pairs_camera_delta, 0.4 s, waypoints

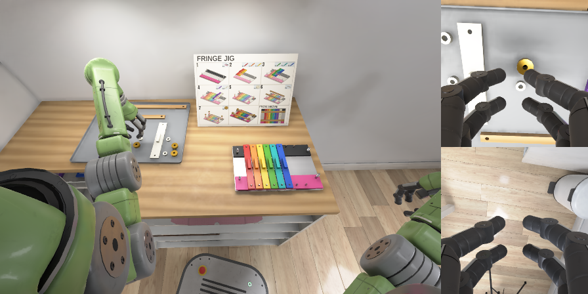R 563 175 559, 0 60 80, -20 -79 58, 18, tips 18 -17 147, 18 17 146, -18 17 146, -18 -17 146. L -338 -58 740, 1 60 80, -100 1 0, 19, tips 18 17 146, 18 -17 147, -18 -17 147, -18 17 147. Base. Camera 649, 0 -59 -81

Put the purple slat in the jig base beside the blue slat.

R: position x=-1 y=+0 z=+0 rotation rx=-0.1 ry=+0.0 rz=+0.0 grip=+1 index index_x=+0 index_y=+0 index_z=+0 middle middle_x=+0 middle_y=+0 middle_z=+0 ring ring_x=+0 ring_y=+0 ring_z=+0 | L: position x=-147 y=-8 z=+37 rotation rx=+0.5 ry=-0.1 rz=+0.7 grip=-1 thumb thumb_x=+0 thumb_y=-1 thumb_z=+0 index index_x=+0 index_y=+0 index_z=+0 middle middle_x=+0 middle_y=+0 middle_z=+0 ring ring_x=+0 ring_y=+0 ring_z=+0 | base forward=+0 left=+0 turn_left=+0.0
